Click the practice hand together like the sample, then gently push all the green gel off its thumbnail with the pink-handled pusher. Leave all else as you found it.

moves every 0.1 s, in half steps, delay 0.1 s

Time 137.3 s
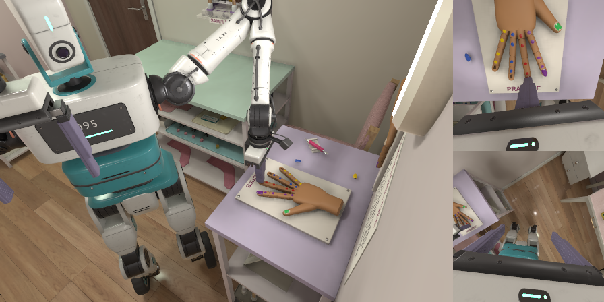C544 R419583323500600500405500467128e348531342 L513679399500600499455500411000e515561455

L524478518500496500500
L551490533500496500500
L576498549500494500500
L591502562500490500500
L596508566500490500500
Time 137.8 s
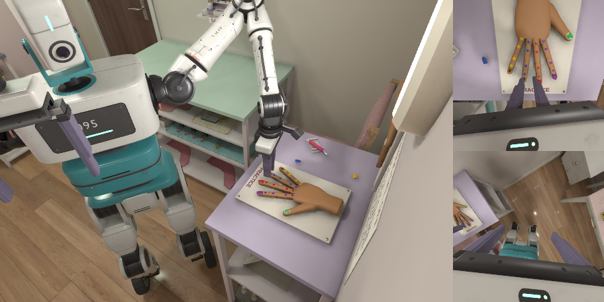C544 R419583323500600500406500467128e348531342 L523675405500600500458500409023e509557459

L596514564501490498500
L584520556501492498500
L566522546501494498500
L545520531501496498500
L527516518
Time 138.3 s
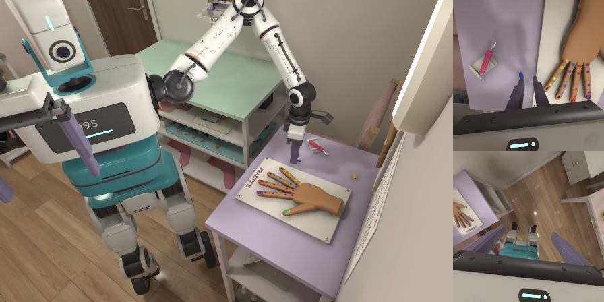C544 R419583323500600500406500467128e348531342 L546679421500600499466499406023e509561463

L513508509501498498500
hold
L500500500500500500500
hold
hold
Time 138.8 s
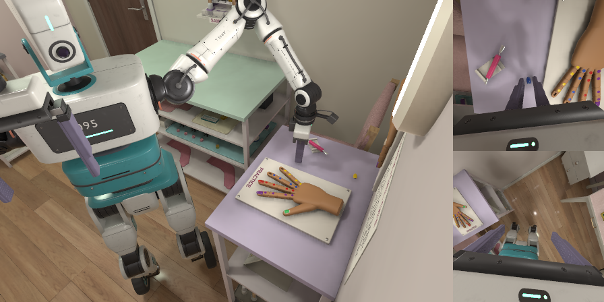C544 R419583323500600500405500467128e348531342 L550681424500600500467500406023e511563463

L500512500
L501520498
L503518500
L503512500500500500487
L500506500
